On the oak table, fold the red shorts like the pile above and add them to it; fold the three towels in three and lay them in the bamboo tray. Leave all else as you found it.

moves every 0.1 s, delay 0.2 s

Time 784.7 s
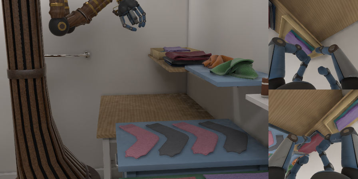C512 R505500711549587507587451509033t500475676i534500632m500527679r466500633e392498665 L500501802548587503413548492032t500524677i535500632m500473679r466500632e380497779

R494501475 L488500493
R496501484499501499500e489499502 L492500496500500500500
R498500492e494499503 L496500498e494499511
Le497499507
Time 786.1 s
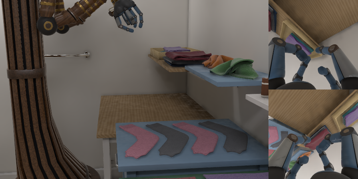C512 R502502696550586505586450509033t500475676i534500632m500527679r466500633e383497665 L494502799549587504413549492032t500524677i535500632m500473679r466500632e371497793

L498499499t500554509i540500544m500452507r460500544
Lt500563504i559500540m500433501r441500540
R499500499 Lt500550497i557501521m500443494r442500521
Lt500530494m500461492
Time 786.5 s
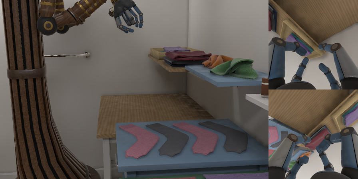C512 R502501697550586505586450509033t500475676i534500632m500527679r466500633e383497665 L494502799550586504414550492102t500563687i557499668m500441687r443500668e371497795

Lt500520494
Lt500508497i510500499r491500499
Lt500506498
Rt500500501i500500501m500501500
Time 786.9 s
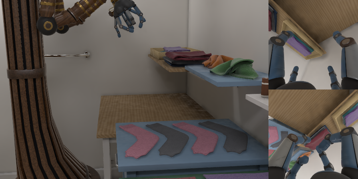C512 R502502696550586505586450509033t500475676i534500632m500527679r466500633e383497665 L494502799550587504414550492195t500606680i603500680m500392680r396500680e371497795

Rt500488505i504500513m500512503r495500513 Lt500503499
Rt500461510i524500537m500538508r476500537
Rt500443507i556500545m500564504r444500545
Rt500435498i569500531m500566497r432500530
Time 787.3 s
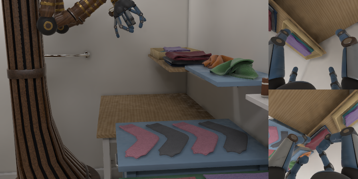C512 R502502696550586505586450509037t500473678i535500636m500530680r465500635e383497665 L494502799550587504414550492195t500610679i610500679m500391679r390500679e371497795

Rt500455493m500548492
Rt500472493i525500499m500525493r474500499
hold
Ri503500499
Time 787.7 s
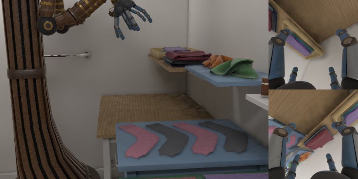C512 R502502696550586505586450509187t500398681i605500680m500604681r395500679e383497665 L494502799550587504414550492195t500610679i610500679m500391679r390500679e371497795

hold
hold
hold
hold
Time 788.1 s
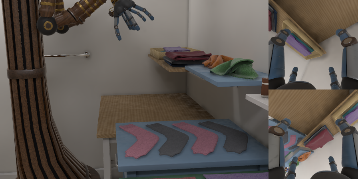C512 R502502696550586505586450509196t500390679i609500679m500609679r390500679e383497665 L494502799550587504414550492195t500610679i610500679m500391679r390500679e371497795

hold
hold
hold
hold
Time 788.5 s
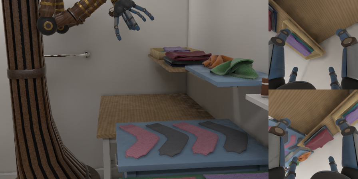C512 R502502696550586505586450509196t500390679i610500679m500609679r390500679e383497665 L494502799550587504414550492195t500610679i610500679m500391679r390500679e371497795

hold
hold
hold
hold
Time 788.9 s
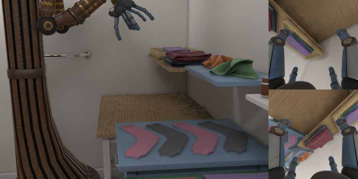C512 R502502696550586505586450509196t500390679i610500679m500609679r390500679e383497665 L494502799550587504414550492195t500610679i610500679m500391679r390500679e371497795

done
